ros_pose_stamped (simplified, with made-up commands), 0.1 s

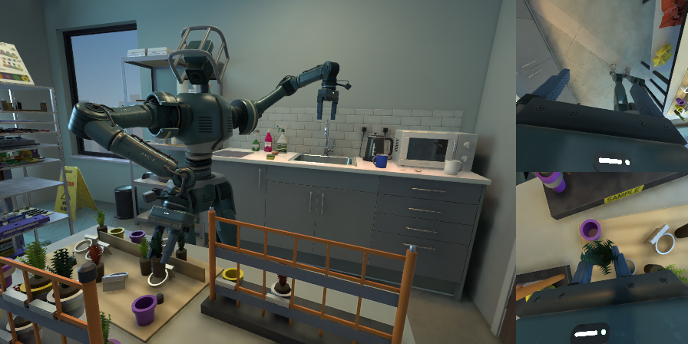R 456 -429 127, 19 -49 -85, -93 -37 1, 34. L 419 404 485, 0 0 -100, 0 -100 0, 110. Base. Camera 1038 -670 482, -68 70 -22, 71 70 3
right_pose: {position: {x: 0.4561, y: -0.4285, z: 0.1274}, orientation: {x: 0.796, y: -0.540, z: 0.224, w: 0.156}}
right_gripper: {position: 0.0339}
left_pose: {position: {x: 0.4191, y: 0.4044, z: 0.4854}, orientation: {x: -1.000, y: 0.000, z: 0.000, w: 0.001}}
left_gripper: {position: 0.1100}
base: {forward: 0.0000, left: 0.0000, turn_left: 0.000}

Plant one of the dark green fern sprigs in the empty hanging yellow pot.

right_pose: {position: {x: 0.4832, y: -0.3801, z: 0.1454}, orientation: {x: 0.795, y: -0.540, z: 0.228, w: 0.158}}
right_gripper: {position: 0.0310}
left_pose: {position: {x: 0.4192, y: 0.4048, z: 0.4853}, orientation: {x: -1.000, y: -0.001, z: 0.000, w: 0.000}}
base: {forward: 0.0000, left: 0.0002, turn_left: 0.000}
